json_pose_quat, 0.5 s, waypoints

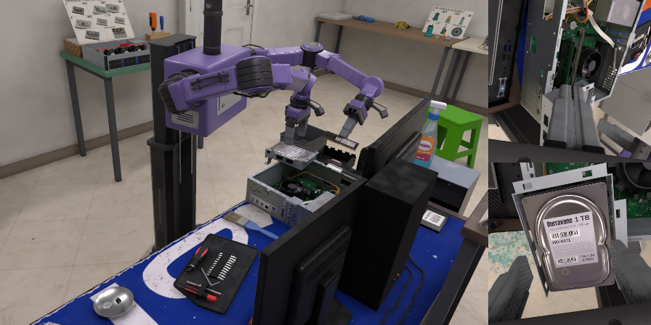R 378 45 931, 0 4 -100, -20 -98 -4, 82. L 536 117 953, -22 -67 -71, -20 -69 70, 1. Base. Camera 706 -1216 1532, -33 81 -49, 91 42 7
{"right": {"position": [0.378, 0.045, 0.931], "rotation": [0.020, -0.995, 0.103, 0.000], "gripper": 0.082}, "left": {"position": [0.536, 0.117, 0.953], "rotation": [0.373, 0.916, -0.135, -0.064], "gripper": 0.001}, "base": [0.000, 0.000, 0.000]}

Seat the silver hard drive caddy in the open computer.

{"right": {"position": [0.369, 0.046, 0.928], "rotation": [0.005, -0.995, 0.103, 0.000]}, "left": {"position": [0.537, 0.116, 0.953], "gripper": 0.000}}
